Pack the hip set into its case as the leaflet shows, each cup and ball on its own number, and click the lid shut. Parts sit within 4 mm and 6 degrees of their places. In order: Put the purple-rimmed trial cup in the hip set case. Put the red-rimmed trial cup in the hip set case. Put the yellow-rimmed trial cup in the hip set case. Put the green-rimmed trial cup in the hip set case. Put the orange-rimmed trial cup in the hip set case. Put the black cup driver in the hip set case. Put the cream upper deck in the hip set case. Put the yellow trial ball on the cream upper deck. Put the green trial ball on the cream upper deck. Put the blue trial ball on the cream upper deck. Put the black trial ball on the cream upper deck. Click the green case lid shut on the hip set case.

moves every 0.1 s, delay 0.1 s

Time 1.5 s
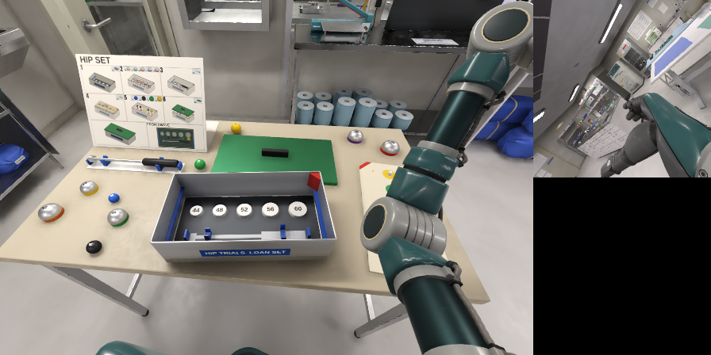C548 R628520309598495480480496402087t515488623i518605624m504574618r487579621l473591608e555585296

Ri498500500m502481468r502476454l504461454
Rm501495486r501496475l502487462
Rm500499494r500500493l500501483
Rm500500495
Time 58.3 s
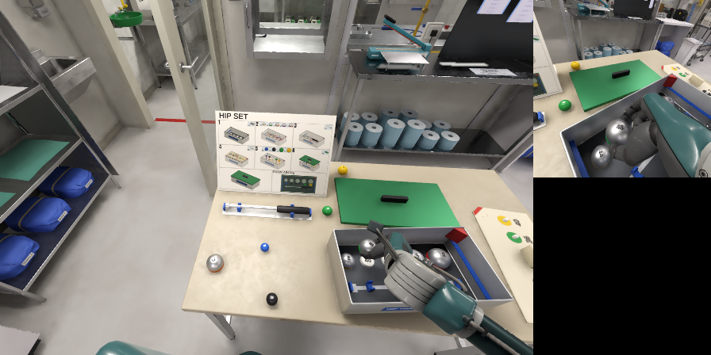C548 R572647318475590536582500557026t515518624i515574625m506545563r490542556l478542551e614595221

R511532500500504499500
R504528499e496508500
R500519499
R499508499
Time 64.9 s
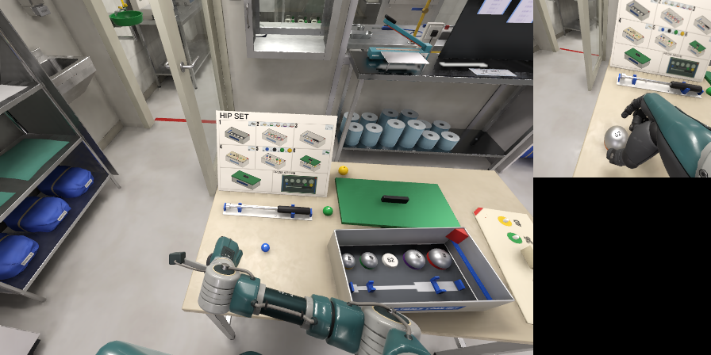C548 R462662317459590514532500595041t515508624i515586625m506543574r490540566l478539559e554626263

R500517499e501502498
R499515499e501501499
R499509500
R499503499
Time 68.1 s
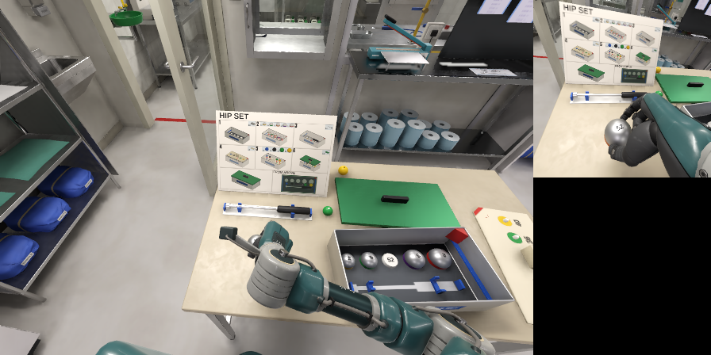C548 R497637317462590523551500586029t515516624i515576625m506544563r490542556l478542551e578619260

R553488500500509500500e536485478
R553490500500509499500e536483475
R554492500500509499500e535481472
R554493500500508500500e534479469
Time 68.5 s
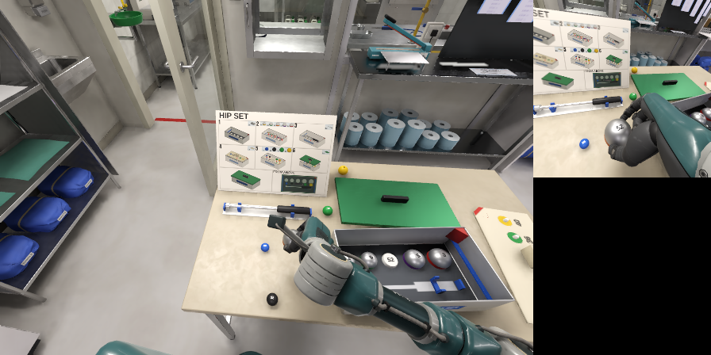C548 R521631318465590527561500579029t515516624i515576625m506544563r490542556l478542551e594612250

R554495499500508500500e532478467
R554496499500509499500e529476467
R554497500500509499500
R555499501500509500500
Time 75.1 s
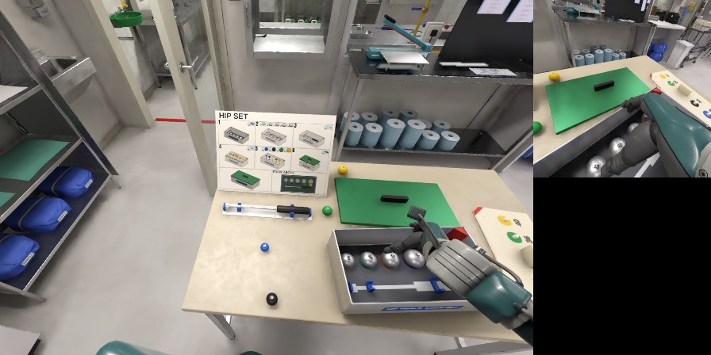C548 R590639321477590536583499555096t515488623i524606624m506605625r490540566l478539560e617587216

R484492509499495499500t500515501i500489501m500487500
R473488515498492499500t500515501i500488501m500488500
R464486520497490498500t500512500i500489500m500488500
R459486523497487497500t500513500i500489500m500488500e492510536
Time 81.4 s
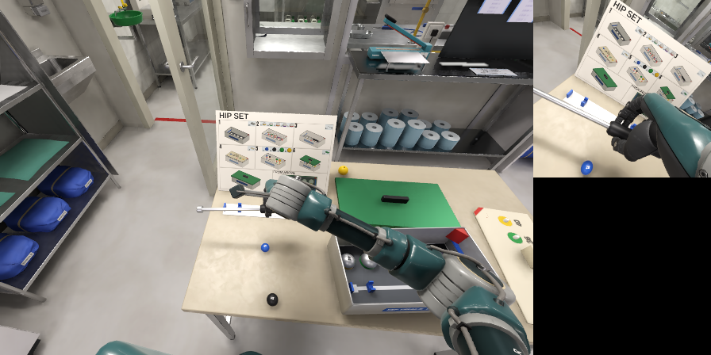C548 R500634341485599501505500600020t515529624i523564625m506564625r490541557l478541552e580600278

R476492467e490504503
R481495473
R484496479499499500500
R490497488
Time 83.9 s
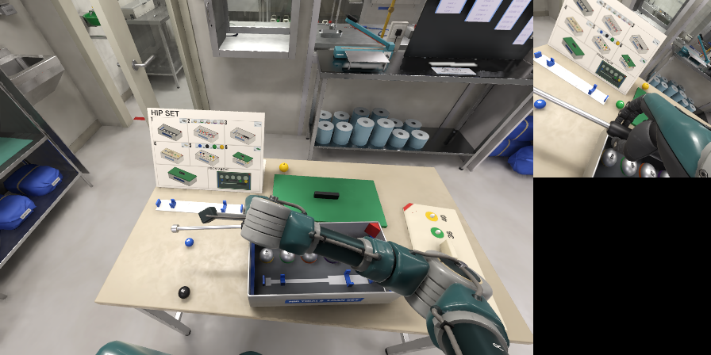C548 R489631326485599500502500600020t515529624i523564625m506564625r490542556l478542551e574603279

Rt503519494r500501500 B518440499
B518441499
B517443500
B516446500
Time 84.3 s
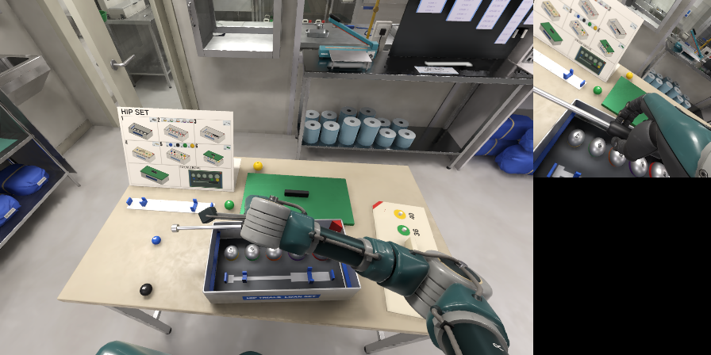C548 R489631326485599500502500600020t515529624i523564625m506564625r490543556l478542551e574603279

B515449500
B514453500
B513457500
B512462500
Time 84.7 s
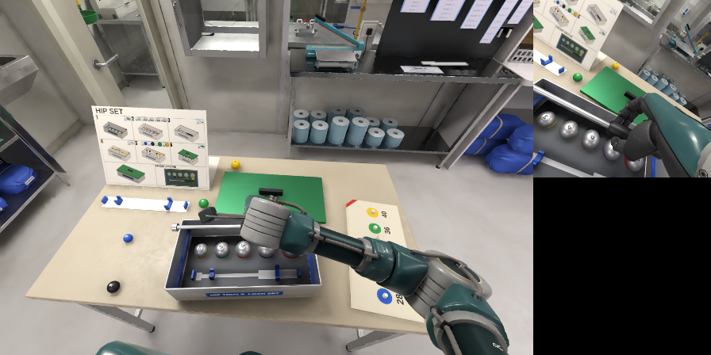C548 R489631326485599500502500600020t516529624i523564625m506564625r490543556l478542551e574603279

B510466500
B508472500
B507478500
B505484500
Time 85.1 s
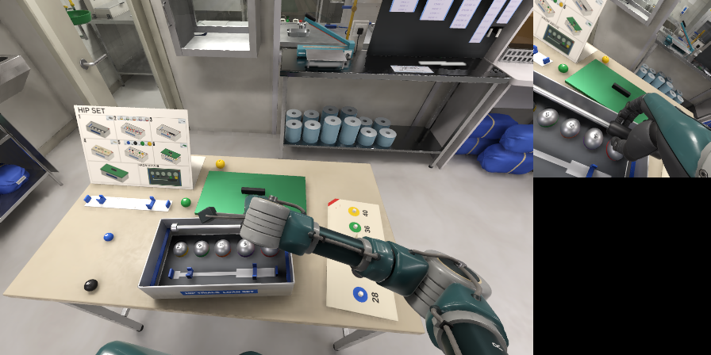C548 R489631326485599500502500600020t516529624i523564625m506564625r490543556l478542551e573603279

B503489500
hold
R499499499
hold
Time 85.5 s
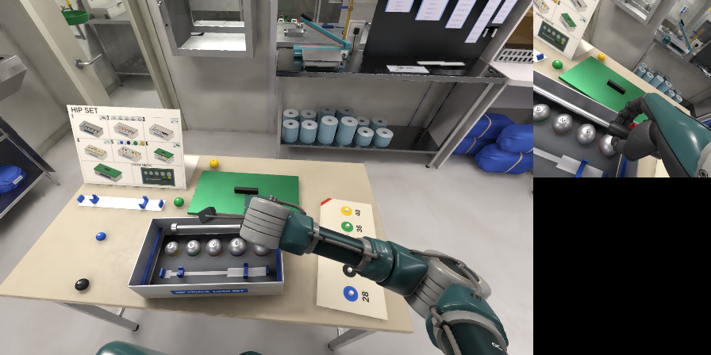C548 R489631326485599500502500600020t516529624i523564625m506564625r490543556l478542551e573603279

hold
hold
R493502491
R486506482
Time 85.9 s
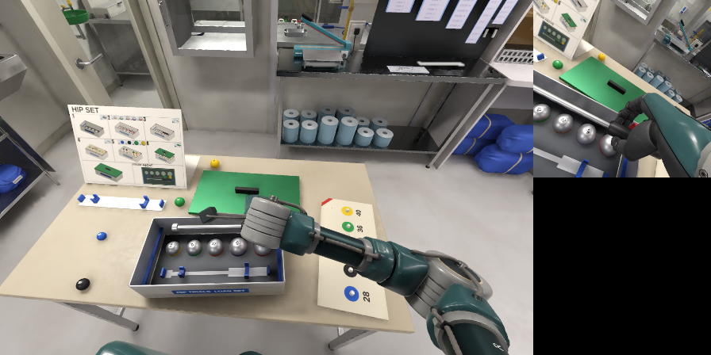C548 R489631326485599500502500600020t516529624i523564625m506564625r490543556l478542551e575603279

R479512475500499500500
R478519473t501518494m499491496
R480527474500499500500e488516492
R484533478e492515490
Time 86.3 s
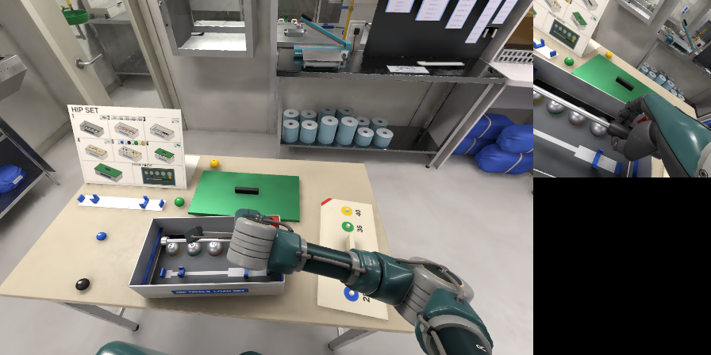C548 R482636317485599500501500600020t516529624i523564625m506564625r490543556l478542551e569608278

R489534485e495514489
R493531491500499500500e498512489
R496526496e500508491
R498520498e501506493
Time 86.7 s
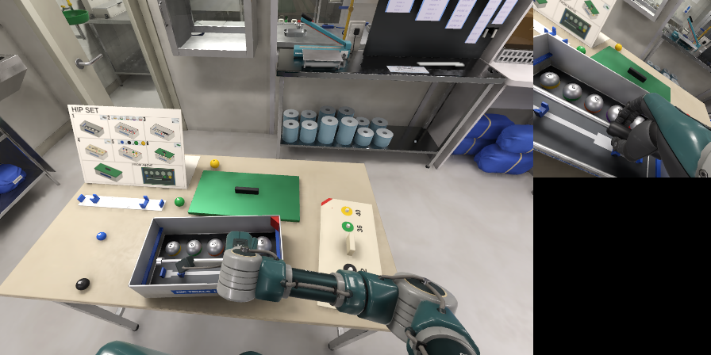C548 R477650311485599500500500600020t515529624i523564625m505564625r490543556l478542551e567614273

R499511499e501503496
Re501501499
hold
R500499499
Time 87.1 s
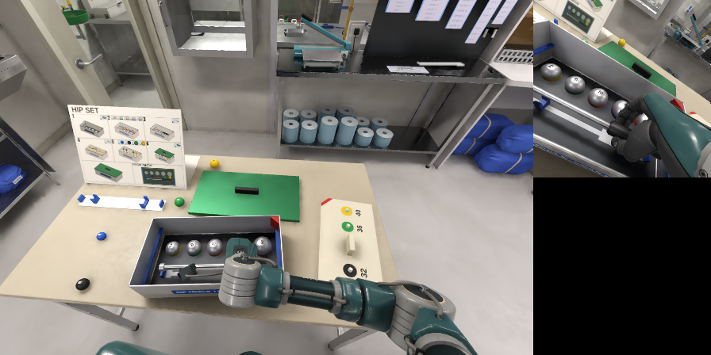C548 R477656311485599500500500600020t515529624i523564625m505564625r490543556l478542551e567616271

hold
R499501500500500501500
R499502500
R500502500501500501500
hold
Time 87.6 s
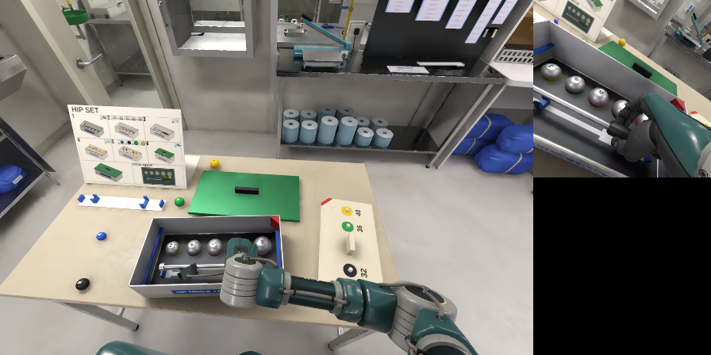C548 R477657311484599500500500600020t515529624i523564625m505564625r490543556l478542551e567616271

hold
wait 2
R499499500500500501500
R499499500500500502500
hold
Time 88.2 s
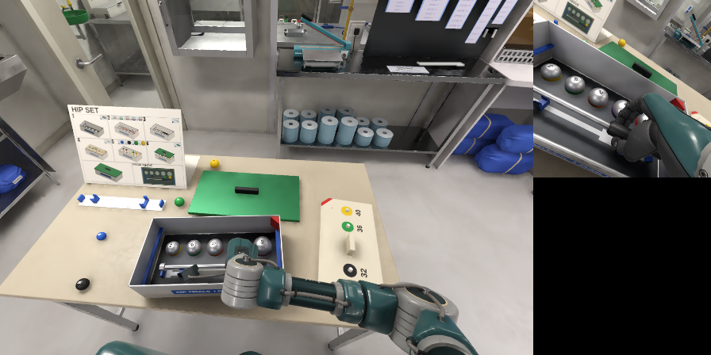C548 R477657311483599500499500600020t515529624i523564625m505564625r490543556l478542551e568616270

hold
R500500499500499499500
R502503499500498497500
R502506499500499497500
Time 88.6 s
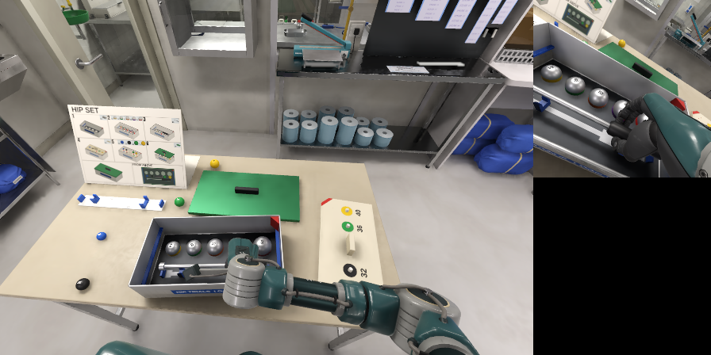C548 R477657311482598500499500600020t515529624i523564625m505564625r490543556l478542551e568616270

R500507499500500497500t500518495
R498507499
R498507499
R497505499
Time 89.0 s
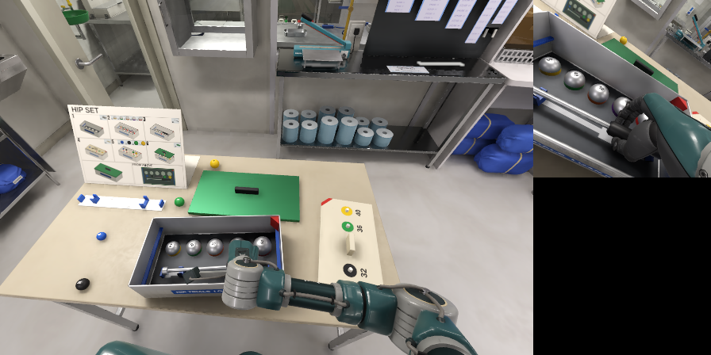C548 R478660311486599500498500600020t514528624i523564625m505564625r490543556l478542551e567616270

R497503499
R497504499500500501500
R499507499500500503500
R500507499500500503500e505500497
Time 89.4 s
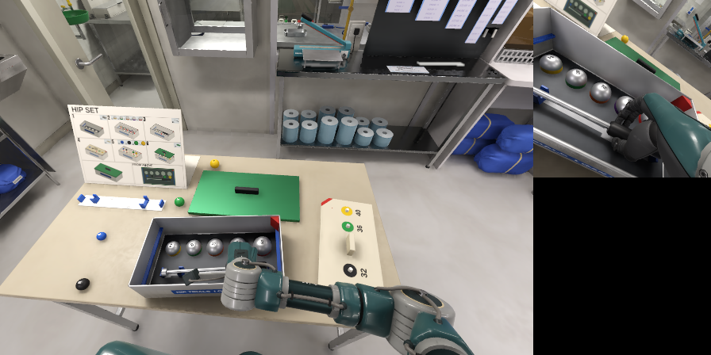C548 R477663311486599500498500600020t514528624i523564625m505564625r490543556l478542551e567617269

R501506500500500503500
R500505500
R500505500500500501500
hold
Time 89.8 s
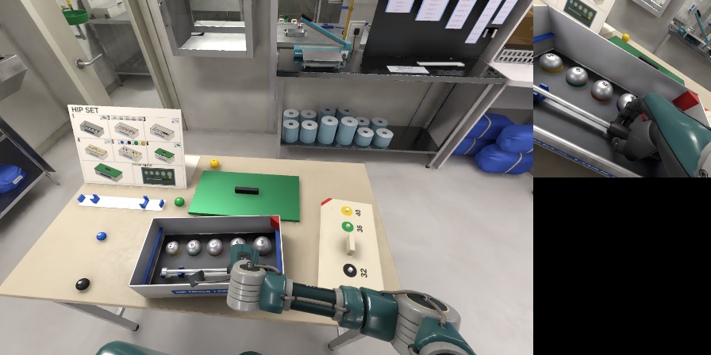C548 R477666311481598499498500600020t514528624i523564625m505564625r490543556l478542551e568618268

hold
Rt501519494i499491498
R499500499
R499501499t501515496i500493498m500494498
Rt500505499i500498499m500498499
Rt500499500i500501500m500501500
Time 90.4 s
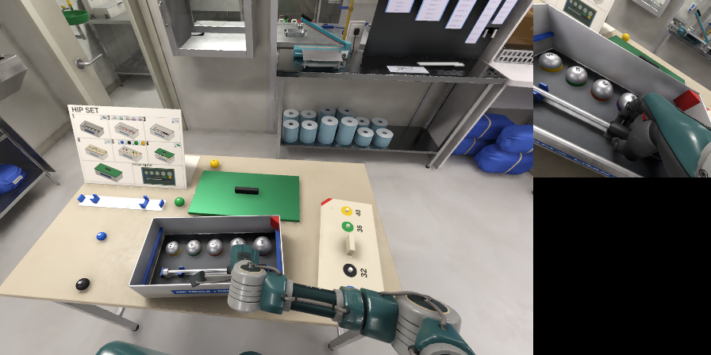C548 R477666311481598500498500600020t515528624i524564625m505563625r490543556l478542551e568618267

Rt500499500i499501500m500501500
Rt500498500i500502500m500502500
Rt500498500i500502500m500502500
Rt500497500i500502500m500502500
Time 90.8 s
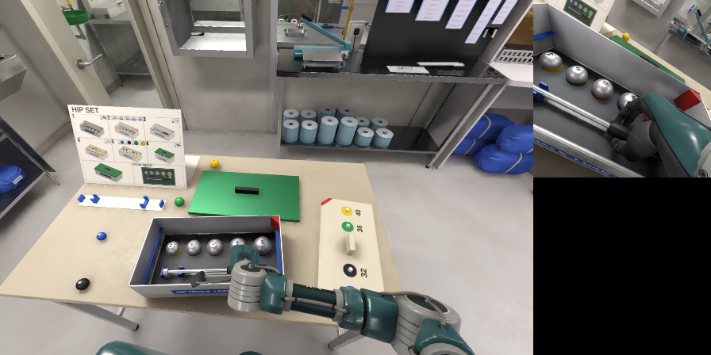C548 R477667311481598499498500600025t515526624i523566625m506566625r490543556l478542551e569618267

Rt500498500
R499497499i500502500m500502500r500498502l500499501
R499486499r500499504l501498505
R500473500l500498504
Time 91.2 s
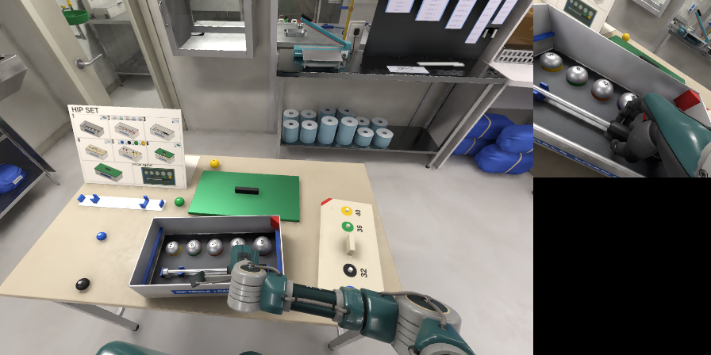C548 R477666311481598499498500600029t515524624i523568625m506568625r490542557l478541551e569618267

R503461501500498500500r500499502e506486513
R508455502500496500500m501501500r500499505l500500502e513480515
R521459505500491500500e529474509
R533468507500485501500r500500504e545469500
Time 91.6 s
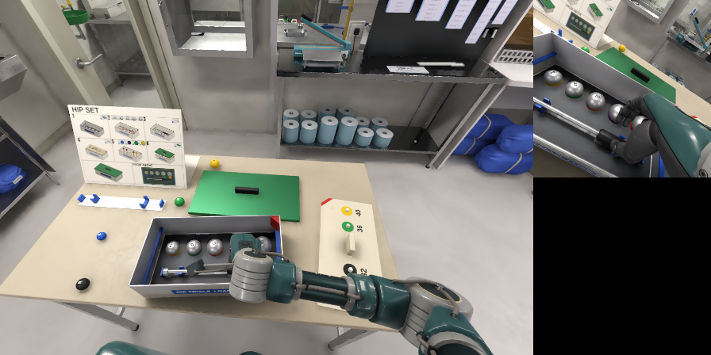C548 R480649311481598499494500600030t515524624i523569625m506569625r490540562l478540556e572613272

R540478509500481501500r500500502l500500502e552465492
R538485508500482501500r500500502e547466488
R523492505500489501500e528478491
R506497501500496500500l501500501e510492497
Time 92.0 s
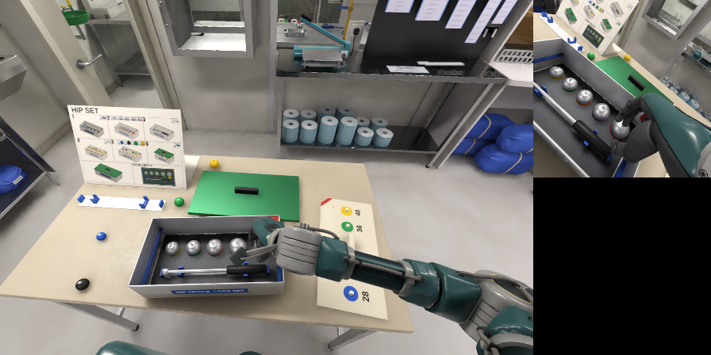C548 R496641315481598494470500595030t515524624i523569625m507569625r490540566l478540558e590600270

Re501499500
R498500500l501500501
Ri500501500
Rt500496501i500506501m500502501r500499501
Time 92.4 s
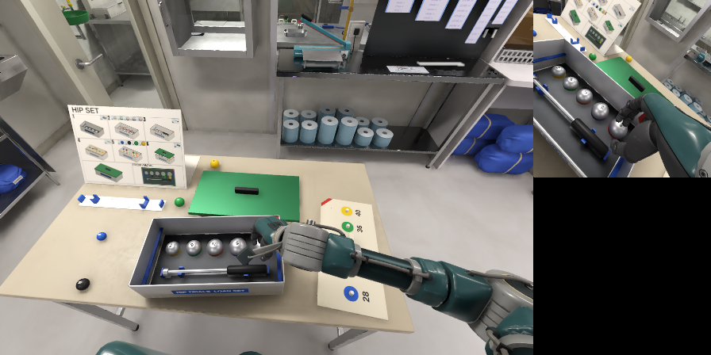C548 R496641315481598494468500595030t515524624i524569625m507569625r490540566l479540559e593597269

Rt500486502i500516502m499511502r500498512l501498505
Rt500473501i498529501m499522503r498509538l501500526
Rt501469498i498529498m498529501r497546553l497522546
Rt501477497i498518497m498522500r496564542l490555541
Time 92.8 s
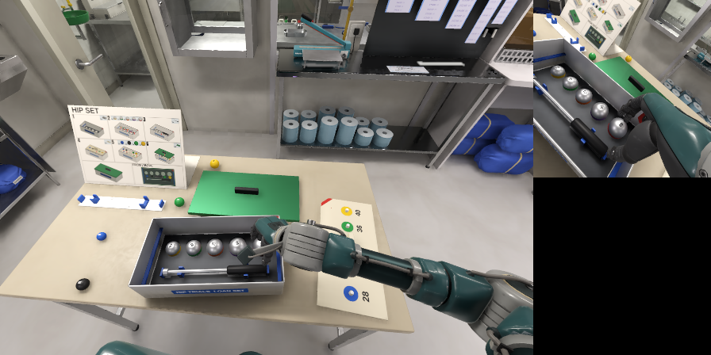C548 R496641315481598494468500595068t514505626i523592628m506585628r490541592l481537575e593597269

Ri499509497m498517497r499556518l491563518
Rm499508498r501526501l497541500
Rr501511498l500519493
R500500499500499500500t500502500i500499500m500498499r500501499l501492503
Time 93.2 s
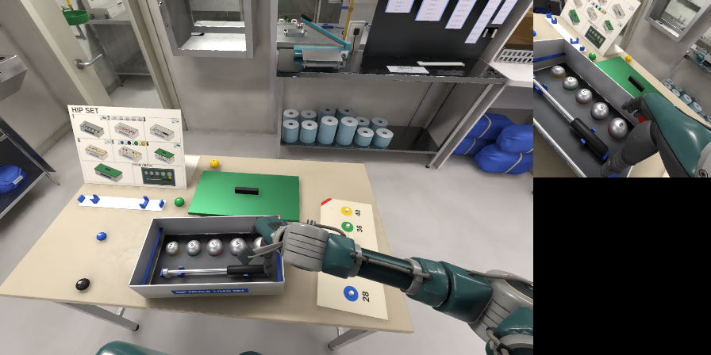C548 R496641315481598494468500595096t515489623i521603625m504606626r487602623l471600605e593598269

R508498501500495500500t500507501i500493500m500492500r500494499l501489504
R517497504499491500500t500513501i500490500m500488500r500489500l500489504
R526495507499488501500t499515501m500487500r500489500l500491501
R532495508500485501500t499513500i500491499m500488500r500488500l499492499
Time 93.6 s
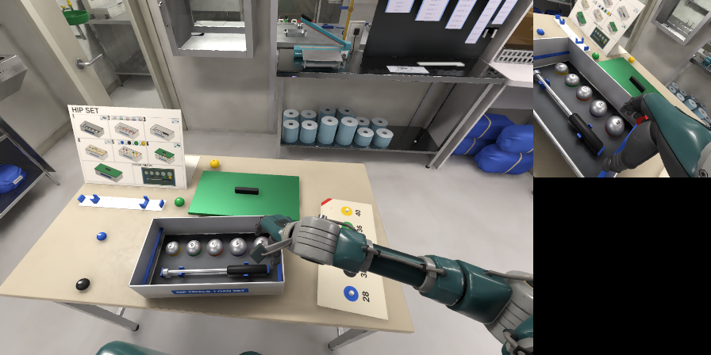C548 R501640316481598491460501592082t516498624i521594626m504596625r488596622l473585610e597594267

R536495508500483501500t500512500i500489500m500488500r500489500
R537496508500482501500t500512500i500488500m500488500r500489500l500493499
R538497509500481500500t500511500i500488500m500488500r500488500l500496500
R538499509500481500500t500510500i500488500m500488500r500488500l500496500
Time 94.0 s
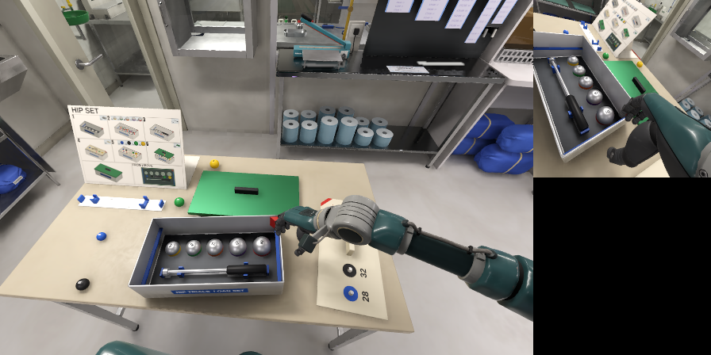C548 R517638319483598486438500579053t515513625i521581625m504581625r488582622l473576609e607582262

R538500509499482501500t500501500i500499500m500499500r500493500l500501500
R538502509499482501500t501508499i500496500m500498500r500495500l500499500
R538503508500481500500t500502500m500498500r500498500
R538505508500480500500t500504499m500497499
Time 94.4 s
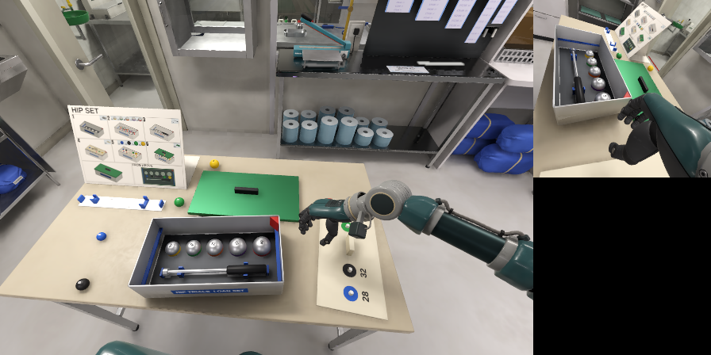C548 R534638324486597481420500560039t515521624i521574626m504575625r488573622l472575609e611577258

R537506508499480500500t500510498i500493499m500495499
R536508508499481500500t500502500i500498500m500499500
R535510507500482500500t500507499i500496499m500498500
R534513507500483500500t500495501i500503500m500501500
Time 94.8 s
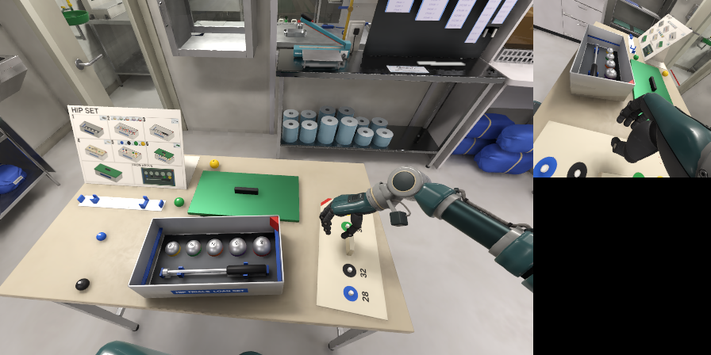C548 R550642327492597477406500535028t515527623i521569625m504571625r488572622l472574609e610579259

R531517506500485500500e489505516
R527520506500488500500m500501501e488505516
R519521504500492499500
R510521501500495499500
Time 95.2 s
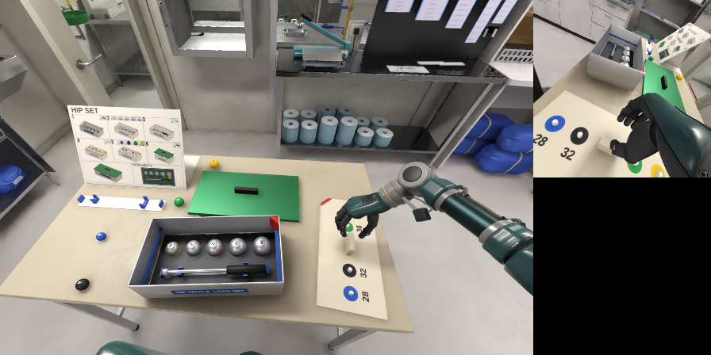C548 R564649330495597476401499516033t515523624i521571625m504572625r488572622l472574609e605582264

R503513500
hold
hold
hold
hold
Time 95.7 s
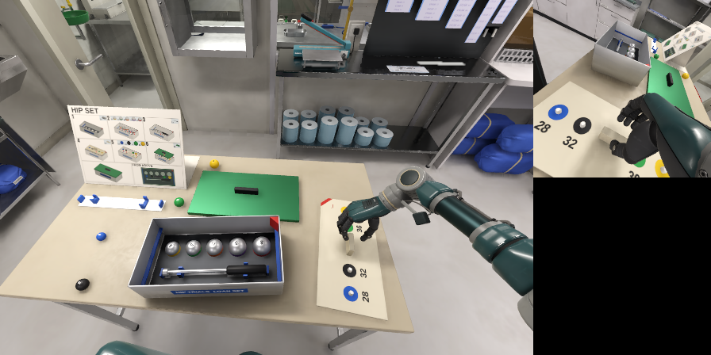C548 R565654330497597475401500513034t515523624i521571625m504572626r488572622l472574609e603584266

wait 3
R498511499
R498522498
R498525498
R499518499
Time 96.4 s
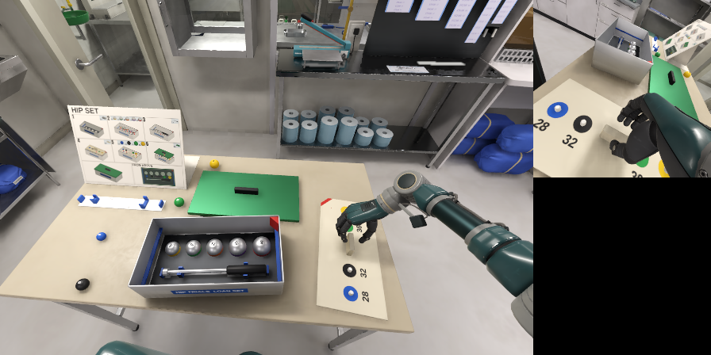C548 R565658330497597475401500513034t515523624i521571625m504572626r488572622l472574609e601587266

R499510500
R499503499
hold
hold
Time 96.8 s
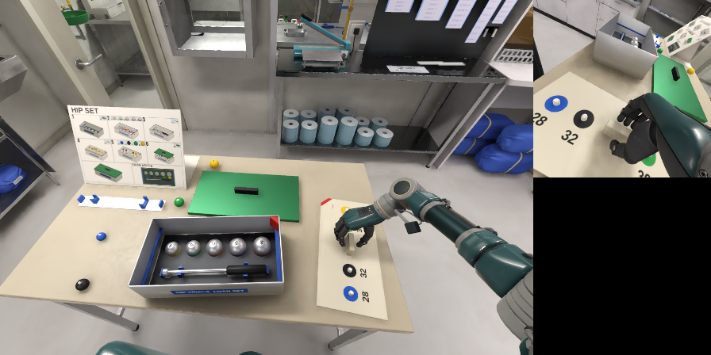C548 R565664330497597475401500513034t515523624i521571625m504572626r488572622l472574609e600589267

Rt500502500i500499500m500496499r500497500l500497500
Rt500504500i500496500m500494499r500494500l500495500
Rl500495500
Rt500504500m500496500r500494500l500495500
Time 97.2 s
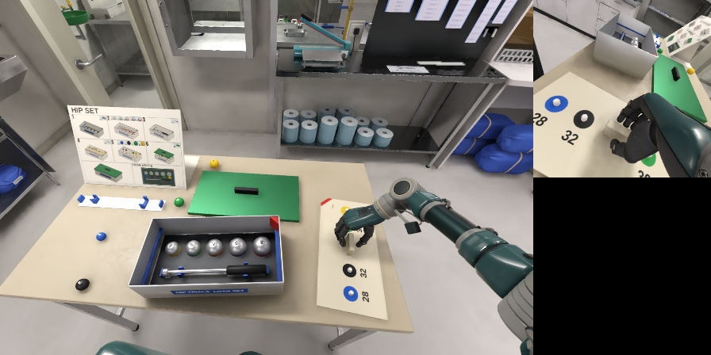C548 R565663330497597475401500513028t515525624i521569625m504568625r488568622l472570609e600589267

Rt500503500i500497500m500496500r500494500l500495500
Rt500503500i500497500m500496500r500494500l500495500
Rt500503500i500497500m500496500r500494500l500495500
Rt500503500i500496500m500496500r500494500l500495500
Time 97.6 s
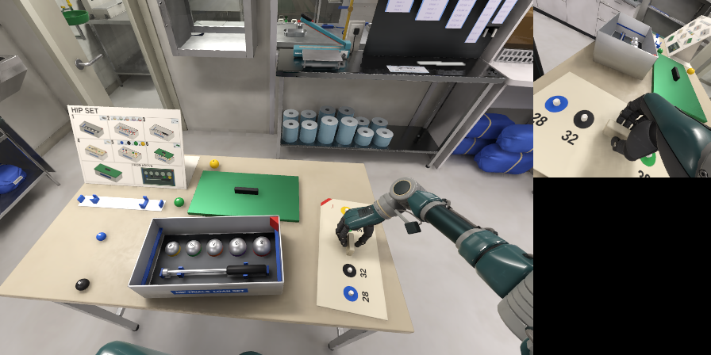C548 R565663330497597476401500513020t515529624i521565625m504563625r488561622l472564609e600589267

Rt500504500m500496500r500497500l500495500
Ri500496500m500496500r500500499l500494500
Rt499499500i500496500m500496500l500494500
Rm500501500l501494500
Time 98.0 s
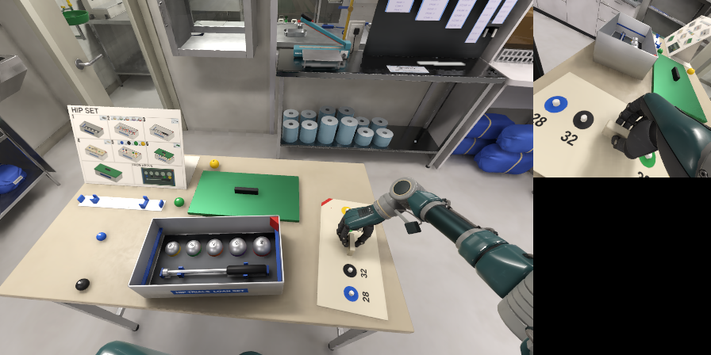C548 R565663330497597476401500513014t516531624i521561625m504559625r487559622l472558609e600589267

Ri500496500m500501500
Rt500507498i500498499m500498499l500501500
Rt502520494i499492497m500494498r500498500
Rt503531488i499486494m501491496r500497499
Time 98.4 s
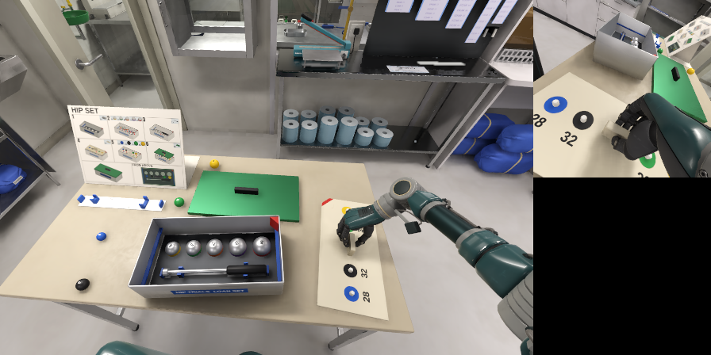C548 R565663330497597476401500513013t515531624i521559625m504559625r487559621l472554609e600589267

Rt504532486i499484493m501490496r500496499l500501500
R498498500i499483493
R498495500m500489495r501496499
R498485499
R499473499e509486498
